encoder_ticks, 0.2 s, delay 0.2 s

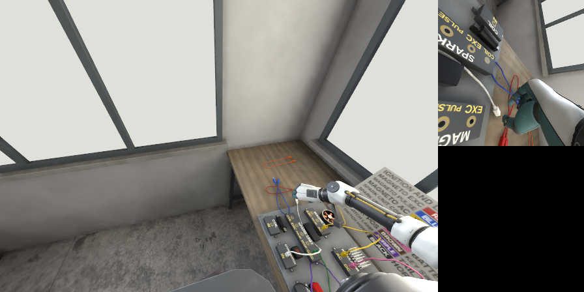R joints -22 69 88 110 -32 -100, 384 -539 50, 42 -25 -87, 50 87 0, 12, tips 15 28 124, 15 66 125, 6 43 74, -10 41 66, -22 39 60. Torso joints 442. Base. Camera 84 -41 738, 75 -19 -63, -25 -97 -1
1803,2837,3052,3295,1687,914,12,15,28,124,15,66,125,6,43,74,-10,41,66,-22,39,60,442,0,0,2048

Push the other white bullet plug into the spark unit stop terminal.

1829,2766,3025,3220,1697,921,11,15,28,124,15,66,125,6,43,74,-10,40,65,-21,39,60,442,0,0,2048
